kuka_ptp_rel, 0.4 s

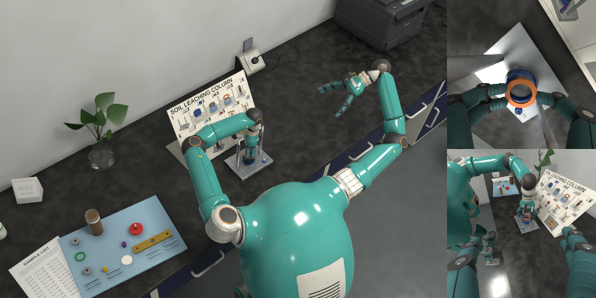R joints 46 85 25 83 137 -108 38, 417 -379 1145, 9 83 -55, 100 -8 4, 126, tips 0 -75 146, 12 74 147, -12 74 147. L joints 119 28 -81 82 -83 86 53, 485 -71 880, 0 1 -100, 89 -45 0, 40, tips 0 29 130, 12 -28 130, -12 -27 131. Torso joints 398. Base. Camera -676 599 2467, 59 -28 -76, -40 -92 2

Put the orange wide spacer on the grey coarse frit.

L: PTP_REL {A1 -0.32, A2 -0.07, A3 -0.36, A4 0.27, A5 -0.64, A6 -0.47, A7 0.27}
L: GRIP(25.6)
